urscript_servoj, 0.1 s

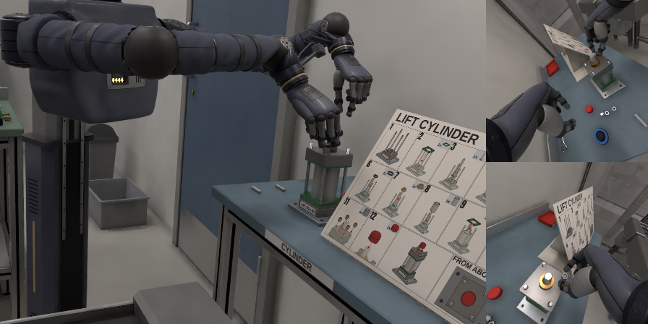R joints 92 3 -89 83 52 -82 110, 603 112 173, 13 31 -94, 93 -37 0, 8, tips 15 30 124, 15 64 125, 6 44 70, -10 40 62, -22 39 55. L joints 70 68 -50 102 86 -75 1, 544 330 217, 0 0 -100, -87 50 0, 12, tips 15 -28 124, 15 -66 126, 7 -43 74, -10 -40 66, -22 -39 59. Torso joints 681. Base. Camera 1055 -956 427, -51 82 -26, 84 54 9
servoj([1.6125, 0.0604, -1.5612, 1.4512, 0.9014, -1.4362, 1.9267]) # right
rq_move(233) # right
set_thumb([0.015, 0.030, 0.124]) # right
set_index([0.015, 0.064, 0.125]) # right
set_middle([0.006, 0.044, 0.070]) # right
set_ring([-0.010, 0.040, 0.062]) # right
set_little([-0.022, 0.039, 0.055]) # right
servoj([1.2173, 1.1879, -0.8728, 1.7823, 1.5059, -1.3096, 0.0152]) # left
rq_move(223) # left
set_thumb([0.015, -0.028, 0.124]) # left
set_index([0.015, -0.066, 0.126]) # left
set_middle([0.007, -0.043, 0.074]) # left
set_ring([-0.010, -0.040, 0.066]) # left
set_little([-0.022, -0.039, 0.059]) # left
set_torso([0.681])
set_base([0.000, 0.000, 0.0000])

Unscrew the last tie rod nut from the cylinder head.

servoj([1.5845, -0.0813, -1.5563, 1.3342, 0.8399, -1.6956, 2.2962]) # right
rq_move(231) # right
set_thumb([0.015, 0.030, 0.125]) # right
set_index([0.015, 0.063, 0.125]) # right
set_middle([0.006, 0.044, 0.073]) # right
set_ring([-0.010, 0.040, 0.064]) # right
set_little([-0.021, 0.039, 0.059]) # right
servoj([1.2149, 1.1886, -0.8741, 1.7822, 1.5053, -1.3068, 0.0143]) # left
set_thumb([0.014, -0.028, 0.124]) # left
set_index([0.015, -0.065, 0.125]) # left
set_ring([-0.010, -0.041, 0.066]) # left
set_little([-0.021, -0.039, 0.059]) # left
set_base([0.000, 0.000, -0.0004])
